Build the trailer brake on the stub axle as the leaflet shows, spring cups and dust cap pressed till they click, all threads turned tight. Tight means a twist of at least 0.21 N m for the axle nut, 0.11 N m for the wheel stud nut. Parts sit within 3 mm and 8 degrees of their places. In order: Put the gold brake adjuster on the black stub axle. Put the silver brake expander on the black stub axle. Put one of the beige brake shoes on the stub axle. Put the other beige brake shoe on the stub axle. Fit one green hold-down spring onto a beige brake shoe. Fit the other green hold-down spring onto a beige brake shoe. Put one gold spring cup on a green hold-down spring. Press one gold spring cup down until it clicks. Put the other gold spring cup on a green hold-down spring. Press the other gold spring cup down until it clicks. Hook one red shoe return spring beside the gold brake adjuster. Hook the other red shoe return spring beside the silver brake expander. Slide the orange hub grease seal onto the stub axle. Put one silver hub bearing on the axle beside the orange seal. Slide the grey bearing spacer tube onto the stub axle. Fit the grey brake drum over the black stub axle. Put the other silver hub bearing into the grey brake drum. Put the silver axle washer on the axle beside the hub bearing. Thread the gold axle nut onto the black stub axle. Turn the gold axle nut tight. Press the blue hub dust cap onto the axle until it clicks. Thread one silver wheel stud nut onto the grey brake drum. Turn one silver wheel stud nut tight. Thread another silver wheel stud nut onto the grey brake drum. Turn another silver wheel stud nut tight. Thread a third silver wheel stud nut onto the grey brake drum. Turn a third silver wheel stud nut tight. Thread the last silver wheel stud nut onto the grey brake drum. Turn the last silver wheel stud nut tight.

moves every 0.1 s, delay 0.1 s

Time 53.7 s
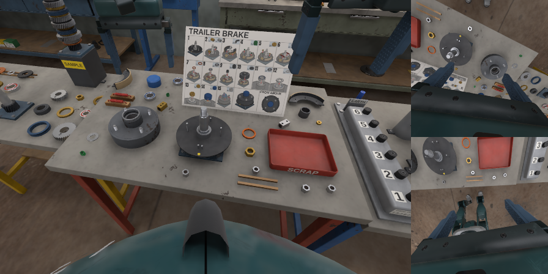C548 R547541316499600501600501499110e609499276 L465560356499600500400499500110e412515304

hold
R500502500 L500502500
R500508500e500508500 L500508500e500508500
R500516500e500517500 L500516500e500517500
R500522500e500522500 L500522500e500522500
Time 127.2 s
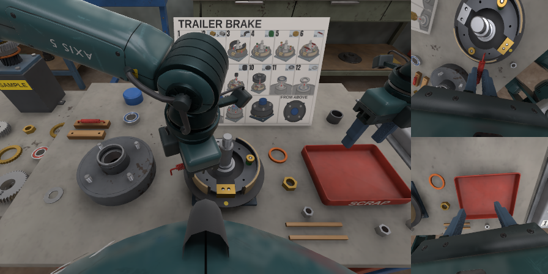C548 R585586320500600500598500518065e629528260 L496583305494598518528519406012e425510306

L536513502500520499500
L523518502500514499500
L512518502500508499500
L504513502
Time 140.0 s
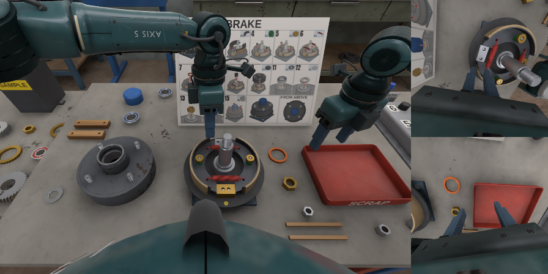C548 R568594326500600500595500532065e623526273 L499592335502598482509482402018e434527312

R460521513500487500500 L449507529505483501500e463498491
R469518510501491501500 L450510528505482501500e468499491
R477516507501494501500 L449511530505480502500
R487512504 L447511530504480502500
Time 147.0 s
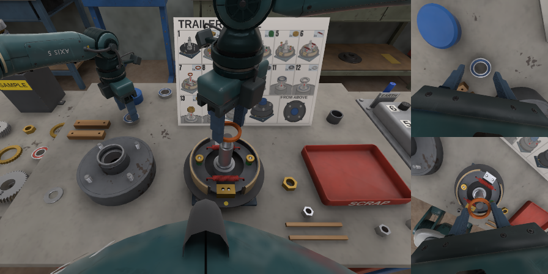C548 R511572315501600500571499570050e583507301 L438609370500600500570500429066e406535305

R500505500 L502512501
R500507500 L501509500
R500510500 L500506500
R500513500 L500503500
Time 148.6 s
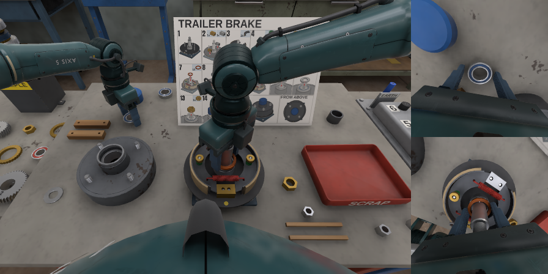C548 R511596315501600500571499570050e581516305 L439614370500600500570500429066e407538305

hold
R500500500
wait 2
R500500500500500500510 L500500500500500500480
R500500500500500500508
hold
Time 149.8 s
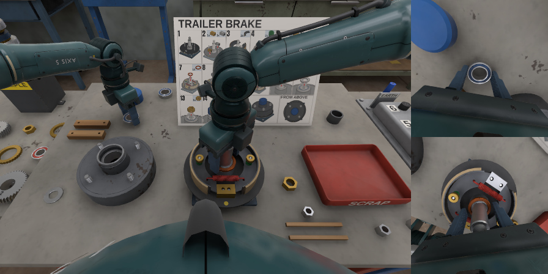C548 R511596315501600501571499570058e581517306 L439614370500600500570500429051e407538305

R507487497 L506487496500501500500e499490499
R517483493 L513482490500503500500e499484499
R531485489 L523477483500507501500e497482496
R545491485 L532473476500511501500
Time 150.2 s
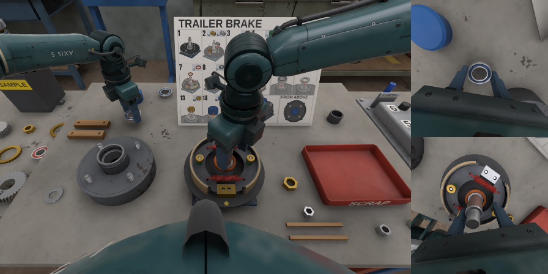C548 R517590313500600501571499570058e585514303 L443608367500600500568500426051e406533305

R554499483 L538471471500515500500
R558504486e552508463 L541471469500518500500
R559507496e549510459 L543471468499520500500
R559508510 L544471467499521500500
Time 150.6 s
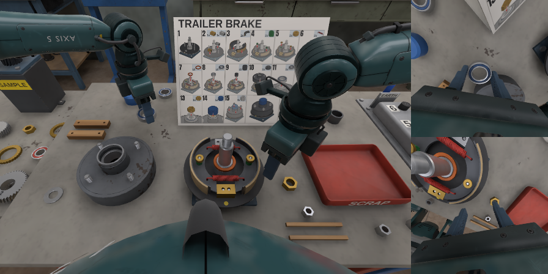C548 R540590307500600501571499570058e607516289 L460596354499600501548501412051e406526304

R556508523499500499500 L544471467499523500500
R551508533 L543471467499523499500
R547508541 L543471467500523499500
R542508546 L543472468500522500500
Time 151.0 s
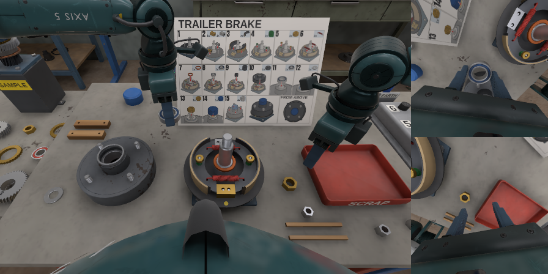C548 R564594318500600500571500570058e621523275 L480583339500600500515500401051e413518305

R538507548500508500500e496502508 L543474468499520500500e529483504
R537506549500522500500e492499513 L542475469499518500500e530483502
R535506547501534499500e489502517 L538480472500515500500
R531506542501542499500e488502518 L533486475500511500500
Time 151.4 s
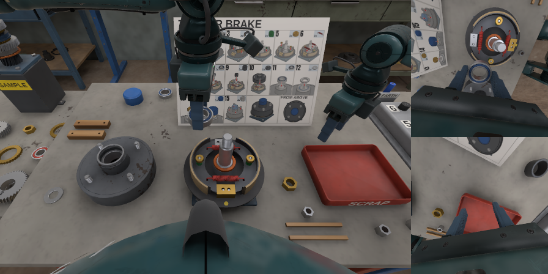C548 R581597338500600499585500552058e621525277 L499571325499600500485500401051e425511306

R528505539501545499500e487502518 L526494480500508499500
R526505538501546500500e485503519 L520502485500506499500
R524506535501542500500e484506520 L512508492499503500500
R523506533501536499500e482507521 L505509497
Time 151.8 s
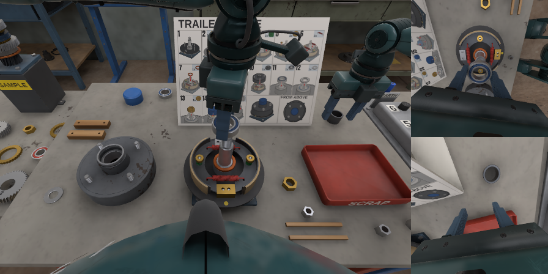C548 R594599355500600499599500488058e615526285 L510570317500600500474500404051e435509307

R521507529501528499500e482509520 L501507499
R516507523501519500500e484510517
R511507516501512500500
R505508509
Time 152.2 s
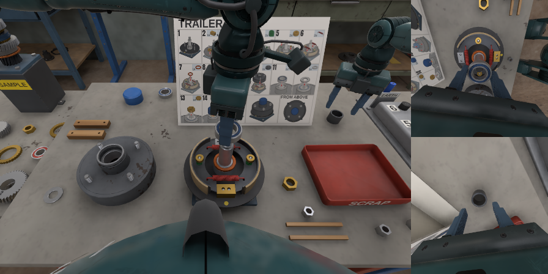C548 R603602366500600500587500451058e608530293 L510572316500600500473500404051e436510308

R501506503500501500500
hold
hold
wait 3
R501504500500500500495 L500501500
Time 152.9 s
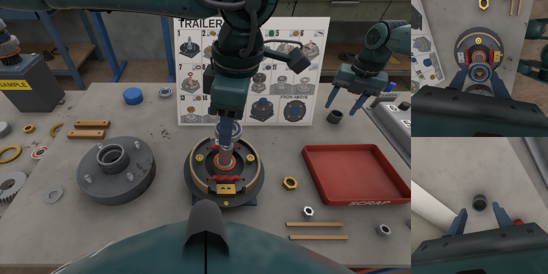C548 R604604368500600500586500449058e606532295 L510572317500600500474500404051e436510308

R501509501 L500502501
R501513501 L500504501
R500515500 L500506500
R500513500 L500510499
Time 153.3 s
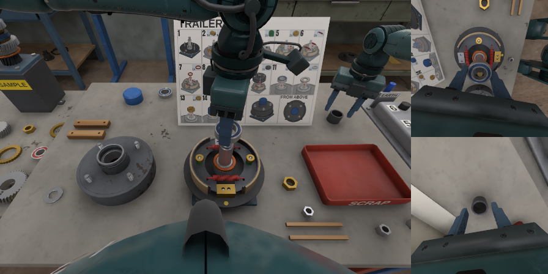C548 R604607368500600500586500449053e605534296 L510573317500600500474500404051e436510308

R500508500 L500513499
L500515500
R500501500 L501518501
L500520500
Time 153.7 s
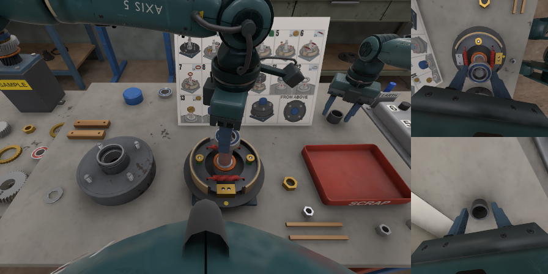C548 R604611368500600500586500449053e605536296 L510579317500600500474500404051e436513309

L500521500
L500520500
L500519500
L500516500
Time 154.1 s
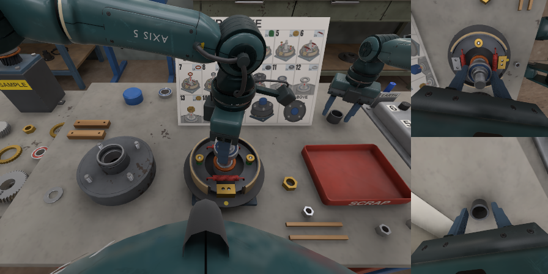C548 R604611368500600500586500449053e605536296 L510588317500600500473499404051e437517311

L500514500
L500510500
L500507500
L500504500
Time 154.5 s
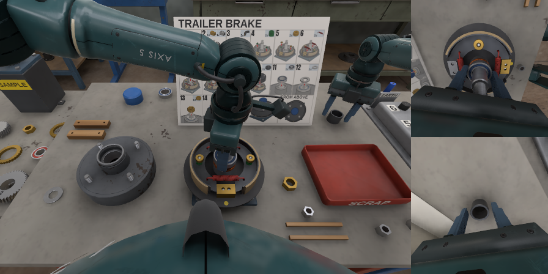C548 R604611368500600500586500449053e605536296 L510594317500600500473500404051e438521311

hold
hold
R500500500501500500480 L500500500500500500510
L500500500500500500509
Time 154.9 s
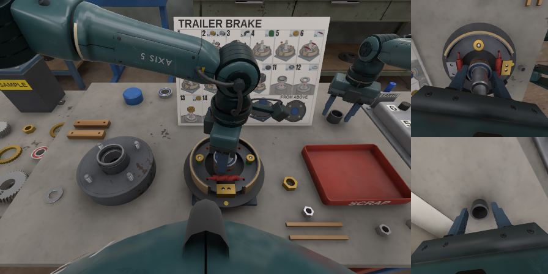C548 R604611368500600500586500449053e605536296 L510595317500600500473500404051e438521312

hold
hold
L500499500
R499496499 L500495500
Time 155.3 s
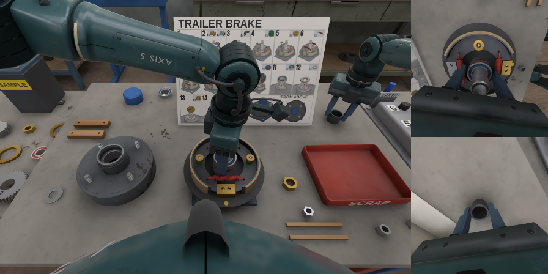C548 R604611368500600501586500449038e605536296 L510595317500600500473500404060e438521312

R497491498499499500500 L498489500
R489485494500497500500 L491484501500503500500
R480481489500494500500e508481491 L482481501500506500500
R469477482500489499500 L468483502500512499500
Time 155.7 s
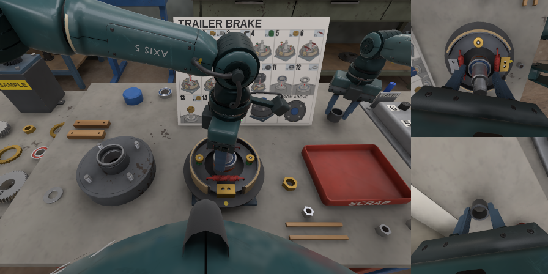C548 R602608367500600500587500451038e606534294 L508591317500600500472500404060e436519311

R460474477500484500500 L454488503500518500500e455494489
R454473474499480500500 L446493503500523500500e449498485
R451473472499476500500 L442496503500527500500e445505481
R450475472499474500500 L441500504500529500500e447508477
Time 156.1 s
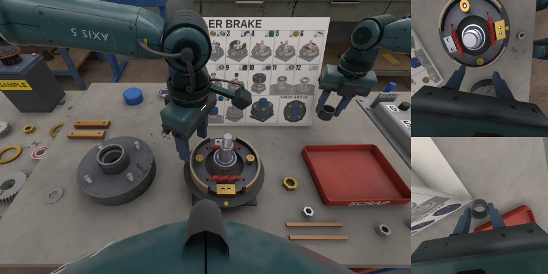C548 R585597357500600501596500472038e610525289 L490585318500600500448500415060e417517306

R451475472499472500500 L442502504500529500500e450509473
R450474472499470501500 L443502504500528501500
R450475472499470501500 L446502503500526501500
R449475471500470501500 L451502503500521500500
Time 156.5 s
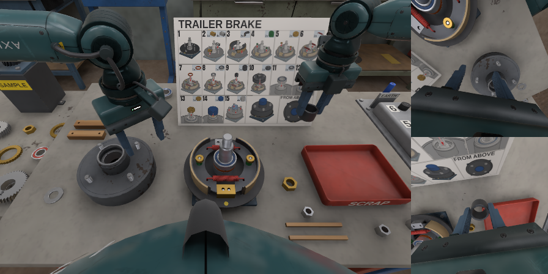C548 R563586345500600500599500515038e610518288 L464586320500600500417500444060e394521295

R449475471500470500500e483484508 L459502502500516500500
R450475472499471500500e478482510 L467501502500511501500
R449475472499472500500e475483511 L474500502500507501500
R451477472499476501500e474485511 L483500502500503500500
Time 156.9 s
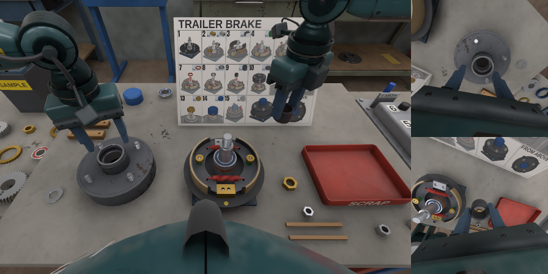C548 R541575332501600500582499557038e602511291 L445586321500600500405500468060e381526282

R452480472499478501500e472486511 L490501501500501500500
R458486476500483500500e472489511 L495501500
R464491480500487500500e474491509
R472499484500491501500
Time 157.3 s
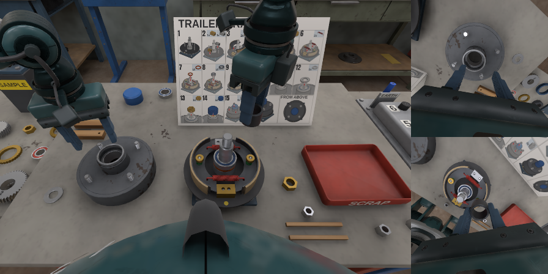C548 R520566320501600500559499581038e590505296 L440587321500600500404500471060e378527279

R481507489500494501500
R490510495
R497508499
R500505500
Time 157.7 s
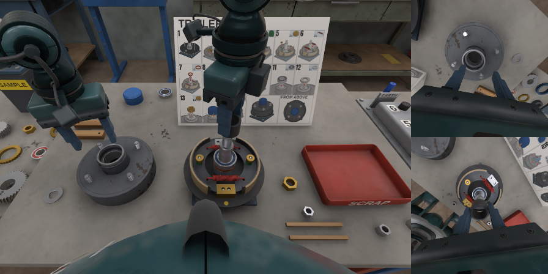C548 R511568315500600500550500586038e583505299 L440587321500600500404500471060e378527279

hold
hold
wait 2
R500501500
R500502500
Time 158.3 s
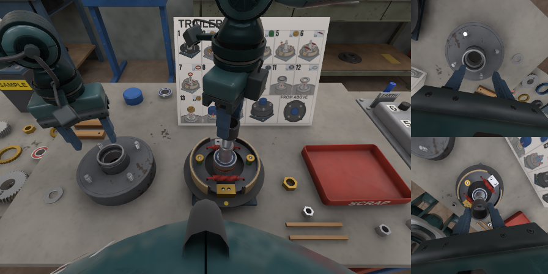C548 R511570315500600500551500586038e583505300 L440586321500600500404500471060e378527279

R500504500
R500506500
R500508500
R500510500
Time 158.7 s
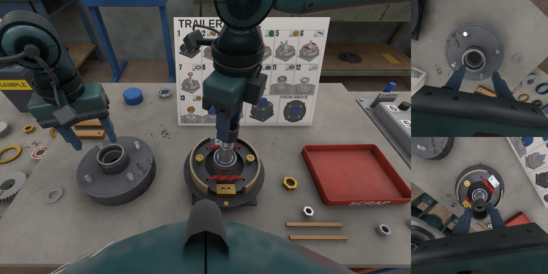C548 R511572315500600500551500586038e583506300 L440587321500600500404500471060e378527279

R500513500
R500516500
R500517500e499505503
R500517500e499504503
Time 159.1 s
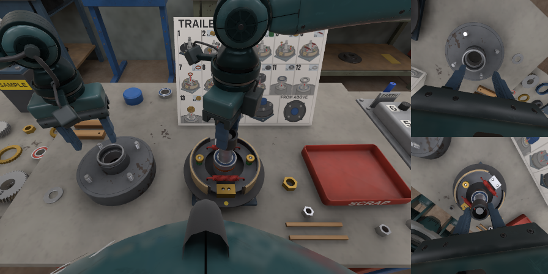C548 R511578315500600500551500586038e583509302 L440587321500600500404500471060e378527279

R500517500e499506503
R500516500
R500514501
R500511500
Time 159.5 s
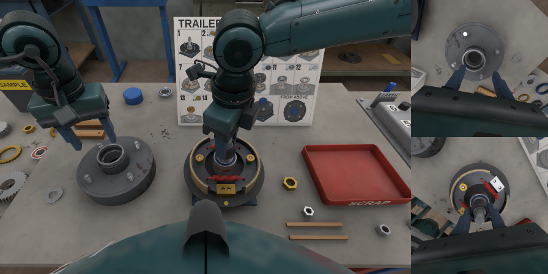C548 R511585315500600500551500586038e582511303 L440586321500600500404500471060e378527279

R500508500
R500506500
hold
hold
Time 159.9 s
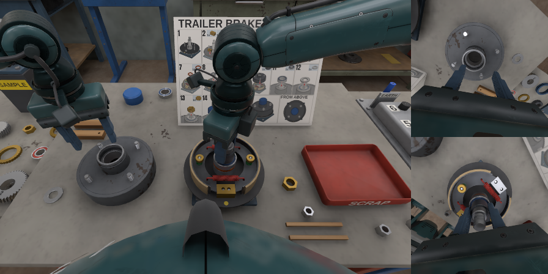C548 R511589315500600500550500586038e582513304 L440586321500600500404500470060e378527279

R500501500500500500510 L500500500500500500467
R500501500500500500509
hold
hold
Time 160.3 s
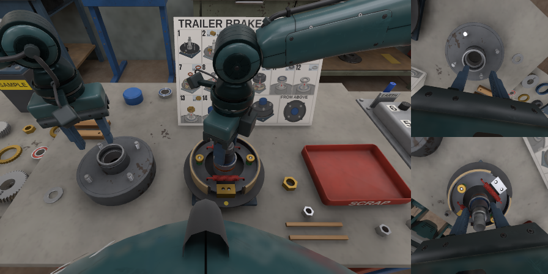C548 R511589315500600500551500586047e582514304 L440586321500600500404500470042e378527279

hold
hold
R500499500 L500500501
R500495500 L498501504
R500488500500498500500 L495501507498498499500
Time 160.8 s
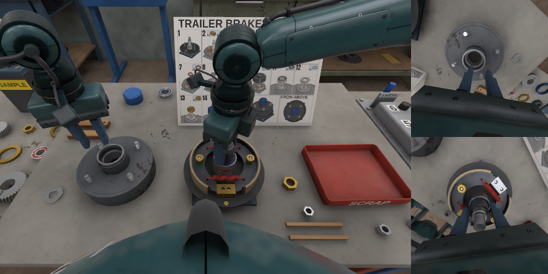C548 R511589315500600500550500586047e582514304 L440586321500600500404500470027e378527279

R498478500500491500500 L493502508493493497500
R496470499499483499500 L492502509487486495500
R489469498499472498500e489488499 L493503510483481492500e504502507
R481472497499462497500e480489502 L493503511481478489500
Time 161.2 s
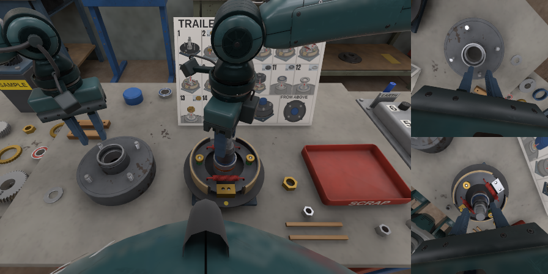C548 R510580315500600500538500592047e582511303 L437587325505599490408500460027e379528280

R475480495500456497500e473495506 L494502511483478488500
R472491495500455497500e470502508 L495503510486481489500
R471500496500455497500e469505508 L496504509489486491500
R471505496501454497500e469507507 L496505508493490493500
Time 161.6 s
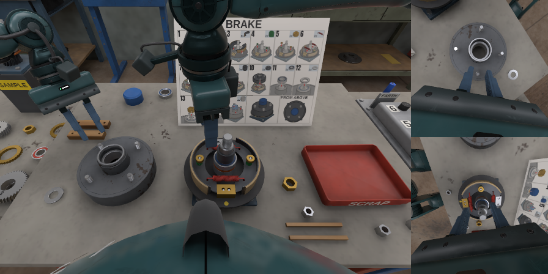C548 R500571314505600501476500597047e571509305 L434589329528591470426500433027e380531282

R473509496502454498500e473508506 L497506505497495496500
R474510497502455498500 L498506502
R474511497503455499500 L500504501
R474513497503454499500 L500502500500500500500
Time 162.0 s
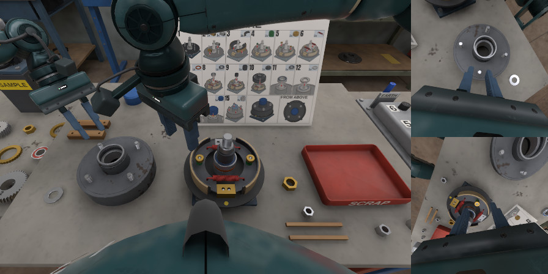C548 R486575312506599509415501552047e556514309 L433591332537587466433500426027e380533283

R473513497503454500500e482511503 L500500500
R472513497503455500500e483510502
R472514496503456501500e485512502
R471515496503457501500e485514502
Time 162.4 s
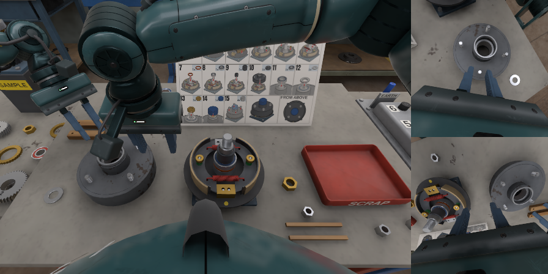C548 R476580311499599515400500493047e550518310 L433592332537587466433500426027e380534283

R471515496503462502500e485513501
R473514495502468502500
R477513496501474501500
R481513496501481501500
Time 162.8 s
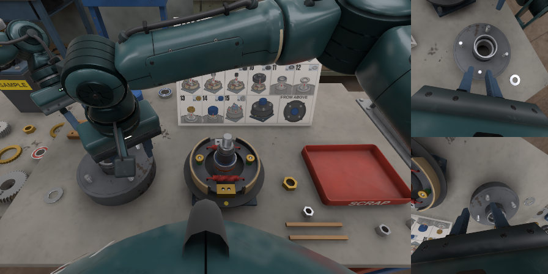C548 R463587309489598515420500439047e543523310 L433592332537587466433500426027e380534283

R488511498501489501500
R495509499
hold
hold
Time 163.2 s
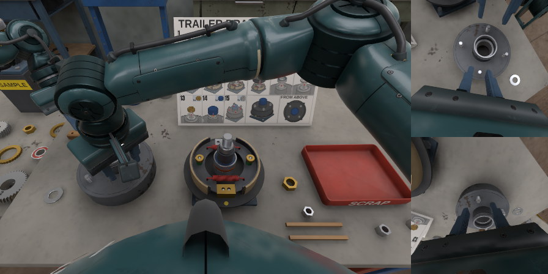C548 R457592308485598514433501425047e539527310 L433592332537587466433500426027e380533283

hold
hold
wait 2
R501503501500500500480 L500503499
R501507501 L499507498
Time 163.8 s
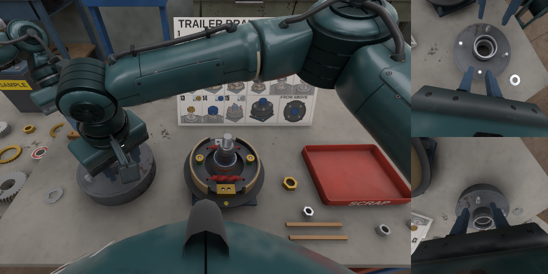C548 R457592308485598514433500426046e539528310 L433592332537587466433500426027e380534283

R500513501500500501500 L498514498500500501500
R500517500 L498518498
R500517500 L500518498
R500515500 L500516500
